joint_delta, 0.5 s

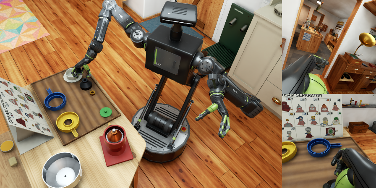R joints 61 117 -88 134 31 -34 120, 342 -458 873, 44 33 -84, 60 -80 0, 29, tips 16 16 107, 16 78 107, 7 43 75, -10 40 66, -21 39 59. L joints 32 69 3 143 29 -96 120, 443 368 1143, 89 -20 -41, -30 -93 -20, 96, tips 15 12 123, 21 -106 124, 4 -106 125, -13 -107 122, -28 -104 102. Torso joints 339. Base. Camera 1061 377 1965, -57 -31 -76, -52 85 3

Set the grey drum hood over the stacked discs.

R539522387482397553542499t500500500i500500500m500500500r500500499l499500500 L499500500501499500500500 B500500500
